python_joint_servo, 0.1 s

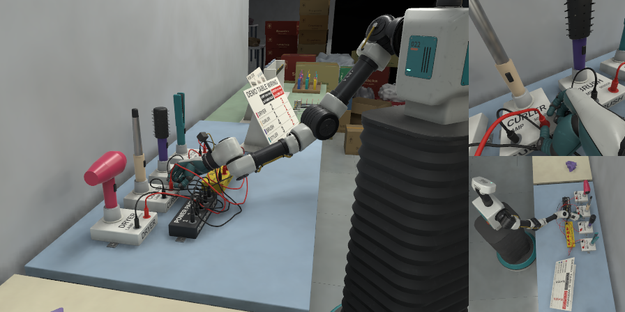R joints 31 9 41 -45 -28 127, 664 -389 845, 73 15 -67, 19 -98 -1, 9, tips 17 30 107, 18 64 108, 6 43 73, -10 41 62, -21 40 56. Torso joints 415. Base. Camera 1016 750 1379, -43 -84 -34, -89 45 0
arm.servo_j([0.544, 0.166, 0.707, -0.790, -0.483, 2.225])
arm.gripper.move(0.009)
arm.move_thumb(0.017, 0.030, 0.107)
arm.move_index(0.018, 0.064, 0.108)
arm.move_middle(0.006, 0.043, 0.073)
arm.move_ring(-0.010, 0.041, 0.062)
arm.move_little(-0.021, 0.040, 0.056)
torso.move(0.415)
base.move(0.000, 0.000, 0.000)

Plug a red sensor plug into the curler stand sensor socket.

arm.servo_j([0.486, 0.171, 0.863, -0.664, -0.565, 2.087])
arm.gripper.move(0.010)
arm.move_thumb(0.017, 0.029, 0.107)
arm.move_index(0.017, 0.065, 0.107)
arm.move_middle(0.006, 0.044, 0.074)
arm.move_ring(-0.010, 0.041, 0.064)
arm.move_little(-0.021, 0.040, 0.058)
base.move(0.000, 0.000, -0.001)
